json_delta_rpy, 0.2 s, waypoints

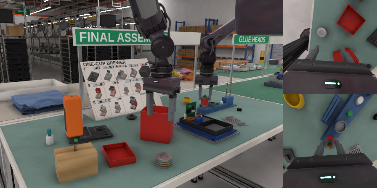R 447 -205 79, 0 0 -100, -77 -64 0, 37. L 238 304 145, -1 0 -100, 98 18 0, 73. Base. Camera -271 778 374, 77 -60 -23, -61 -79 1

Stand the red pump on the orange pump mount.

{"right": {"position": {"x": -9.5, "y": 18.0, "z": 24.3}, "rotation": {"roll": 0.0, "pitch": -0.1, "yaw": 0.0}, "grip": 0.25}, "left": {"position": {"x": -24.5, "y": 11.5, "z": -31.8}, "rotation": {"roll": -0.1, "pitch": -0.2, "yaw": -0.3}}, "base": {"forward": 0.2, "left": 0.2, "turn_left": 0.0}}
